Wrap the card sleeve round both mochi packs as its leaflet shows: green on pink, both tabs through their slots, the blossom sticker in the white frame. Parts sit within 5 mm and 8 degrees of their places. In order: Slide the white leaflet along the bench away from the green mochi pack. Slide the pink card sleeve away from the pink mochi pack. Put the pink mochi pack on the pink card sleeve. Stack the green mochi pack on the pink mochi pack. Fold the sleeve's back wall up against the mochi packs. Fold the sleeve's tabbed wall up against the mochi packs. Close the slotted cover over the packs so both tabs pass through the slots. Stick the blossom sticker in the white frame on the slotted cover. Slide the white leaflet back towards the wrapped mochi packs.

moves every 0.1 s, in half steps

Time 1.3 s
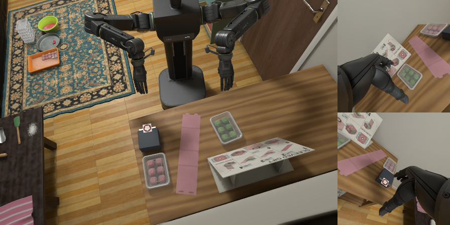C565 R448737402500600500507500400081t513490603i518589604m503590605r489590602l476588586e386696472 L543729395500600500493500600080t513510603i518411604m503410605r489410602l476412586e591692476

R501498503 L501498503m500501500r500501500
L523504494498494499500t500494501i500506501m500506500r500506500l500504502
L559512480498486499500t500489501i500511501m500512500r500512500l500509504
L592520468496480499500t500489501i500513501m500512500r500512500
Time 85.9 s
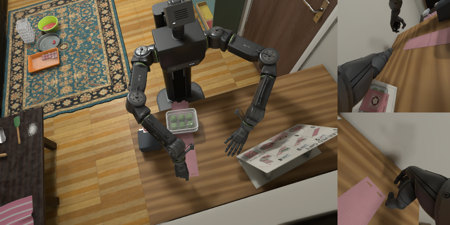C565 R495788297497600509525509404015t514520591i514559592m505537563r492534556l483533550e438730373 L561788335485598489554518582025t547413562i523379581m503371586r485378582l467397571e606734427

R497498505498500499500 B505498510
hold
hold
hold
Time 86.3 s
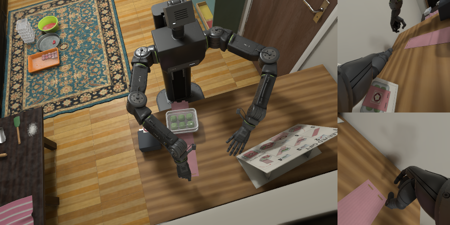C565 R496787297498600508526508404015t514520591i514559592m505537563r492534556l483533550e439729371 L562788336485598488553518583025t547413562i523379581m503371586r485378582l467397571e606734428

hold
hold
hold
hold
R501528506 L472520491494514498500
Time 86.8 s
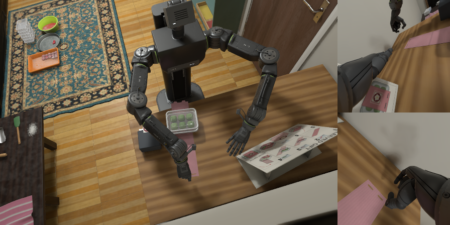C565 R496787297498600508526508404015t514520591i514559592m505537563r492534556l483533550e440730371 L562788335485598489553518583025t547413562i523379581m503371586r485378582l467397571e606734428

R503558507 L450542478489528498500
R504580508 L432558469486536495500
R503578507 L427560468484538494500
R503552507 L426560470483538496500
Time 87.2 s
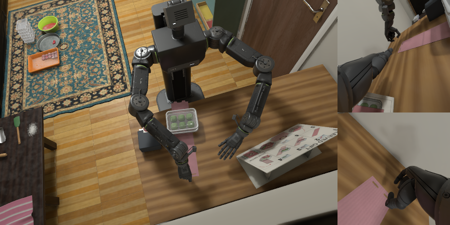C565 R497799298498600508526508404015t514520591i514559592m505537563r492534556l483533550e441736370 L552797330485598485569521570025t547413562i523379581m503371586r485378582l467397571e600744420

L426560470483538496500
L427560468483538496500
L432556471484536494500
L453538480488524497500e439536469
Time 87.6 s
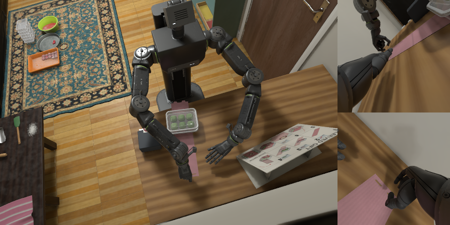C565 R497803298498600508526508404015t514520591i514559592m505537563r492534556l483533550e441737370 L539808324483596479584525549025t547413562i523379581m503371586r485378582l467397571e587756412

L477518492
R499498504
hold
L499498504500500500500
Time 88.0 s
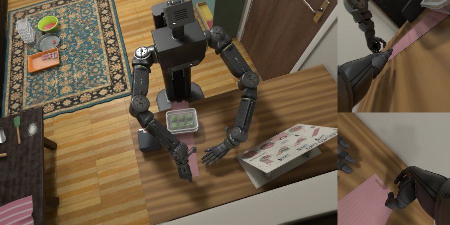C565 R497803298498600508526508404015t514520591i514559592m505537563r492534556l483533550e441737370 L536810323483596477586526544025t547413562i523379581m503371586r485378582l467397571e584758411

R499502502 L498500503
R500516500 L492514502
R501532498 L486528503
R501540498502500501500 L484536502
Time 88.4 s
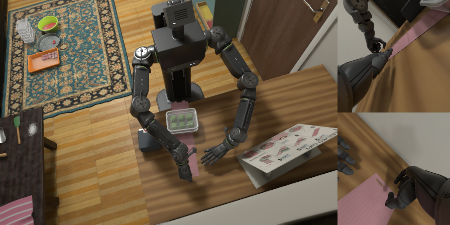C565 R497805298498600508526508404015t514520591i514559592m505537563r492534556l483533550e442739370 L535812323483596478586526544025t547413562i523379581m503371586r485378582l467397571e583760410

R501540498 L484534502
R500530500 L487524501
R501522503 L491516503
R499516504 L493510503
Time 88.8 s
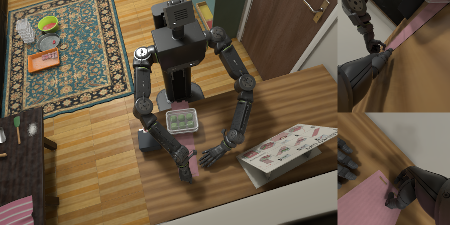C565 R498812297497600509526509404015t514520591i514559592m505537563r492534556l483533550e444743370 L533818322483596478586526544025t547413562i523379581m503371586r485378582l467397571e580763410

R499512504 L495510504
R498508503
hold
R499506504i500501501
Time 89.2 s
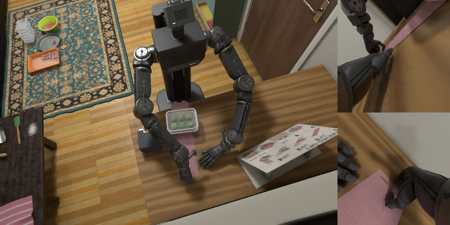C565 R498813297498600508526509404015t514520591i514558591m505537563r492534556l483533550e445744370 L532819323483596477586526544025t547413562i523379581m503371586r485378582l467397571e579764410

hold
hold
R499504509e504494501
R497504515e494494501 L500500500
R497502519i499501502e491494499
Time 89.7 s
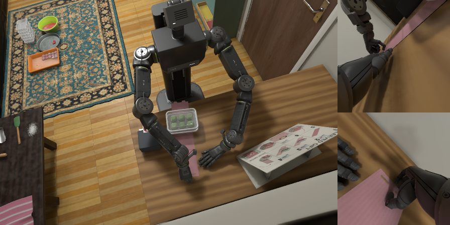C565 R497813298498600508526508404015t514520591i514559591m505537563r492534556l483533550e444743370 L532819322483596477586526544025t547413562i523379581m503371586r485378582l467397571e579764410

R497502522e488498499
R498498521506500502500e498498499
R498494521512500503500i500499502e507494500
R497488519518500505500e514498500
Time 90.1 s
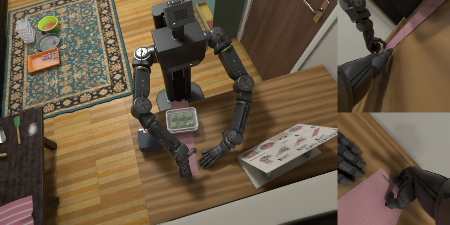C565 R497812301497599512525513404017t514520591i514561592m505537563r492534556l483533550e443741370 L532820322483596478586526544025t547413562i523379581m503371586r485378582l467397571e579764409

R498482518521500505500i500498501
R499478519521500505500i500497500 L499498504
R500474517518498505500
R500476514516498506500i501497499
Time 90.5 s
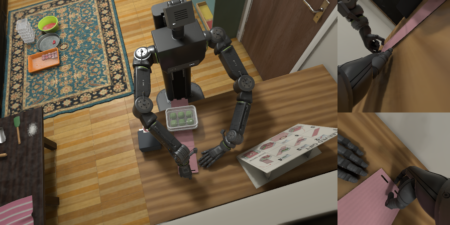C565 R497808304494597524525525407016t514520591i514560593m505537563r492534556l483533550e445741370 L532820322483596478586526544025t547413562i523379581m503371586r485378582l467397571e579764410

R499478512512498503500i501497498
R499486509
hold
Ri500498499
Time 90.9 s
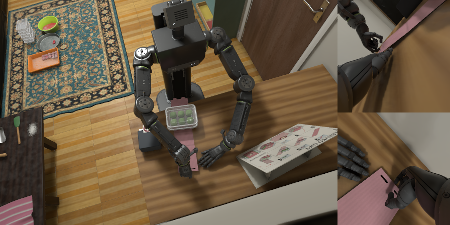C565 R497806305492596528525529408015t514520591i514559592m505537563r492534556l483533550e446740370 L532820322483596478586526544025t547413562i523379581m503371586r485378582l467397571e579764410

Ri500498499
R499498504
Ri500498499
hold
hold
Ri500499499 L502496504
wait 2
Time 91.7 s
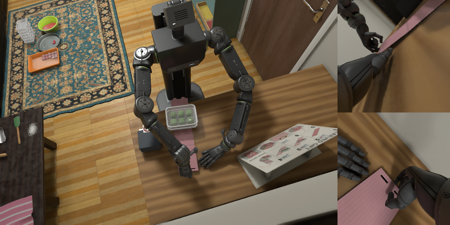C565 R497806305492596528525529408015t514520591i514558591m505537563r492534556l483533550e446740370 L532819322483596478586526544025t547413562i523379581m503371586r485378582l467397571e579764410

Ri500499500 L499498504
hold
hold
R498494506502500501500 L493500493
R500490507504502501500 L484500484
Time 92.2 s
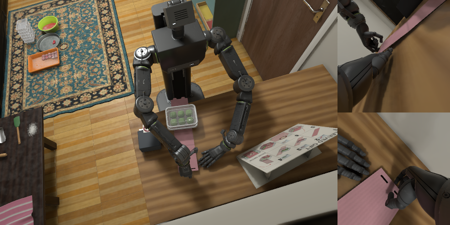C565 R497806305492595529525530408015t514520591i514559591m505537563r492534556l483533550e446740370 L532820322483596477586526544025t547413562i523379581m503371586r485378582l467397571e579764409

R499488509i500499500 L476500486
R499490509 L473498494
R499490509 L474498499
R499492509i500499500 L476496503
